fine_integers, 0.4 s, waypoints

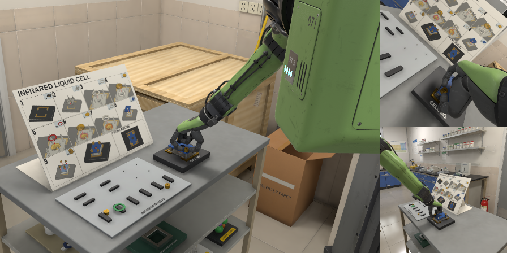R 181 -647 46, 0 0 -100, 87 -50 0, 7, tips 15 32 106, 23 63 108, 7 44 69, -10 42 62. Base. Camera 320 457 658, -12 -90 -42, -99 10 7
18109,-64682,4576,27196,15681,-41,674,1477,3184,10614,2299,6273,10786,659,4444,6939,-985,4177,6182,0,0,0

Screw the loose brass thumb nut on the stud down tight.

18109,-64691,4585,27205,15692,-52,0,1094,4041,10490,2482,5254,10568,658,4444,6865,-983,4175,6191,-2,0,-1
